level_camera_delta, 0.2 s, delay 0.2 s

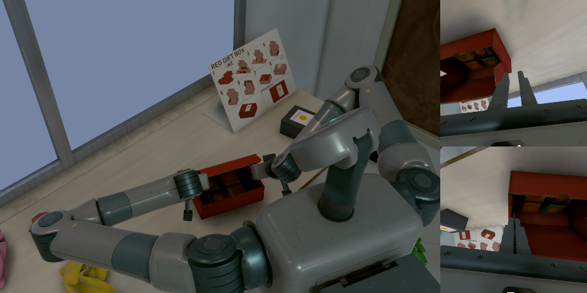R 122 1107 1072, -27 70 66, -94 -5 -33, 2. L -113 1070 962, -10 75 65, -98 5 -21, 21. Base. Camera 1233, 0 68 73, 100 0 0

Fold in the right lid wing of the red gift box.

R499501500500500500498 L471469533492554474549 B500500500
